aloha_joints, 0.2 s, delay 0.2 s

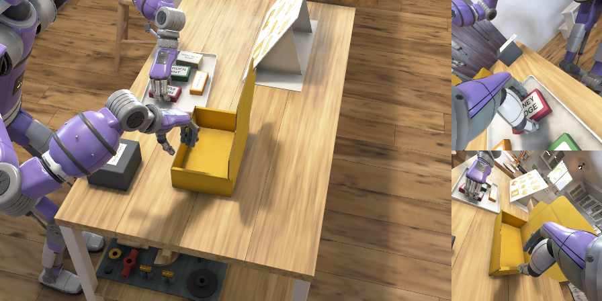R joints 94 51 -52 109 80 -68 -14, 541 -128 161, 16 1 -99, 47 88 9, 29, tips 15 25 124, 21 69 125, 4 69 125, -12 69 122. L joints 72 75 -59 121 102 -57 -64, 380 210 21, 10 -1 -99, 7 100 0, 51, tips 15 -9 125, 21 -74 125, 4 -75 125, -12 -74 121. Torso joints 370. Base. Camera 862 -976 1088, -16 67 -72, 97 24 1
[1.260, 1.316, -1.022, 2.104, 1.781, -0.991, -1.115, 0.53, 0.015, -0.009, 0.125, 0.021, -0.074, 0.125, 0.004, -0.075, 0.125, -0.012, -0.074, 0.121, 1.639, 0.883, -0.909, 1.894, 1.398, -1.186, -0.245, 0.30, 0.015, 0.025, 0.124, 0.021, 0.069, 0.125, 0.004, 0.069, 0.125, -0.012, 0.069, 0.122, 0.370, 0.000, 0.000, 0.000]

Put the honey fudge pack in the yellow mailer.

[1.282, 1.328, -1.001, 2.124, 1.801, -1.019, -1.093, 0.37, 0.016, -0.027, 0.123, 0.021, -0.062, 0.123, 0.004, -0.068, 0.124, -0.012, -0.072, 0.121, 1.639, 0.884, -0.908, 1.895, 1.398, -1.185, -0.245, 0.30, 0.015, 0.025, 0.124, 0.021, 0.069, 0.125, 0.004, 0.069, 0.125, -0.013, 0.069, 0.122, 0.370, 0.000, 0.000, 0.000]
